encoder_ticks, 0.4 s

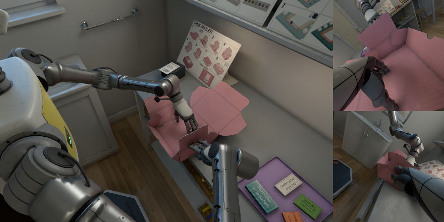R joints 35 63 -48 112 99 -56 -50, 528 -233 872, 0 9 -100, 2 100 9, 37, tips 30 105 101, 29 155 105, 5 161 117, -19 156 105. L joints 40 30 -49 97 66 -64 -29, 596 34 817, 1 -1 -100, -12 99 -1, 89, tips 10 2 134, 25 -104 136, 7 -103 134, -11 -105 131. Torso joints 772. Base. Camera 212 -545 1637, 32 63 -71, 86 -51 -7
2449,2770,1505,3322,3169,1413,1479,37,30,105,101,29,155,105,5,161,117,-19,156,105,2500,2390,1487,3146,2802,1325,1722,89,10,2,134,25,-104,136,7,-103,134,-11,-105,131,772,0,0,2048

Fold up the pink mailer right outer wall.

2479,2750,1501,3349,3144,1409,1545,39,31,105,101,29,155,104,5,168,106,-19,156,105,2500,2387,1481,3136,2800,1323,1721,90,10,2,134,25,-103,136,7,-104,136,-11,-105,131,771,0,0,2048
